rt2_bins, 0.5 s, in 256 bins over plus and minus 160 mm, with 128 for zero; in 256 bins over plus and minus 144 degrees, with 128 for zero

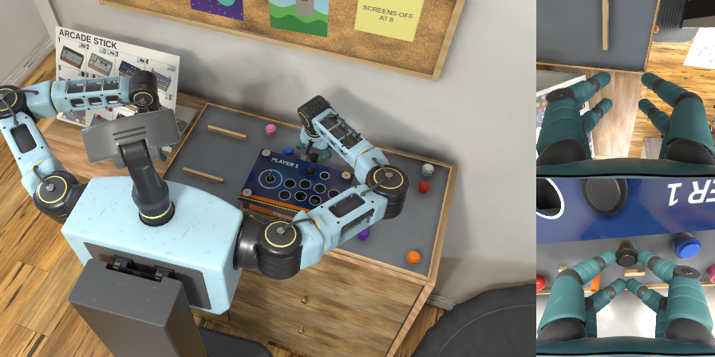R 558 -224 70, 24 -4 -97, 16 99 0, 22, tips 19 -18 131, 19 21 132, -19 8 127, -19 -7 127. L 384 178 161, 0 0 -100, -100 0 0, 34, tips 18 25 131, 19 -25 131, -19 -25 131, -19 25 131. Base. Camera -392 -354 1227, 57 17 -81, 26 -96 -1

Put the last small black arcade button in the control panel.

0 105 112 163 128 128 105 238 128 128 128 128 128 128 128 128 128 128 128 128 128 128 128 128 128 128 177 128 128 128 128 128 128 128 128 128 128 128 128 128 128 128
